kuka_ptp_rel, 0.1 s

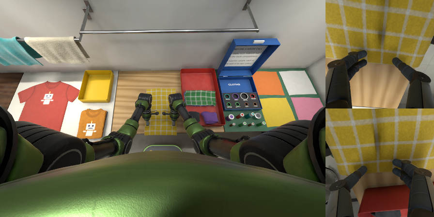R joints -21 7 64 13 -107 21, 384 -81 36, 2 0 -100, 100 0 2, 57, tips 0 -38 146, 12 37 147, -12 37 147. L joints -16 5 67 11 -108 17, 385 113 36, 3 0 -100, -100 -1 -3, 57, tips 0 37 145, 12 -37 146, -12 -37 147. Torso joints 816. Base. Head 0 69. Camera 94 0 1015, 36 0 -93, 0 -100 0

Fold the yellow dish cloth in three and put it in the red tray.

R: PTP_REL {A1 0.08, A2 0.70, A3 -1.61, A4 -0.08, A5 0.83, A6 -0.28}
R: GRIP(57.5)
L: PTP_REL {A1 0.00, A2 0.87, A3 -1.87, A4 -0.13, A5 0.71, A6 -0.07}
L: GRIP(57.7)
